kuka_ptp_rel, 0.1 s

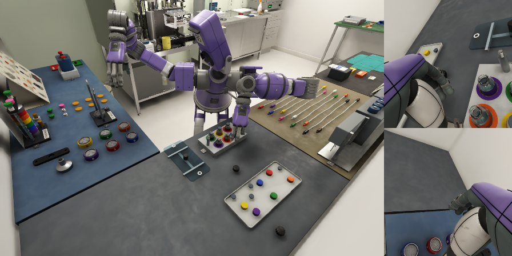R joints 54 118 23 91 -64 90 -169, 402 -418 307, 0 0 -100, 100 0 0, 96, tips 15 -12 123, 21 106 124, 4 106 125, -13 107 122. L joints 148 42 -88 127 77 -86 79, 476 68 85, -1 0 -100, -99 13 1, 39, tips 16 -19 125, 23 -73 125, 6 -73 125, -10 -40 66. Torso joints 252. Base. Camera 1146 -97 672, -77 -3 -64, -5 100 1

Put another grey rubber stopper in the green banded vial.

R: PTP_REL {A1 -0.06, A2 0.01, A3 0.00, A4 -0.06, A5 0.01, A6 -0.02, A7 -0.04}
L: PTP_REL {A1 -0.72, A2 2.17, A3 -0.51, A4 -1.65, A5 -1.04, A6 -0.46, A7 -0.80}
L: GRIP(38.0)
